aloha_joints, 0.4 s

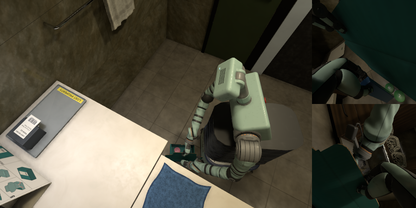R joints 47 9 -67 66 20 -19 -15, 409 131 306, 34 17 -92, 0 98 18, 0, tips 13 35 104, 18 44 105, 4 45 105. L joints 18 15 -20 64 20 -18 10, 391 183 193, -10 -10 -99, -97 23 7, 10, tips 12 -27 104, 17 -49 105, 3 -50 105. Torso joints 17. Base. Camera 561 510 1757, 6 -49 -87, -100 -9 -2
[0.312, 0.255, -0.342, 1.122, 0.346, -0.311, 0.170, 0.12, 0.012, -0.027, 0.104, 0.017, -0.049, 0.105, 0.003, -0.050, 0.105, 0.829, 0.164, -1.163, 1.161, 0.345, -0.333, -0.269, 0.00, 0.013, 0.035, 0.104, 0.018, 0.044, 0.105, 0.004, 0.045, 0.105, 0.017, 0.000, 0.000, 0.000]

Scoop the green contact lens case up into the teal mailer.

[0.277, 0.262, -0.327, 1.209, 0.351, -0.370, 0.186, 0.00, 0.014, -0.045, 0.098, 0.017, -0.037, 0.101, 0.003, -0.046, 0.103, 0.819, 0.185, -1.150, 1.234, 0.353, -0.393, -0.252, 0.00, 0.017, 0.060, 0.091, 0.016, 0.025, 0.095, 0.004, 0.035, 0.099, 0.017, 0.000, 0.000, 0.000]
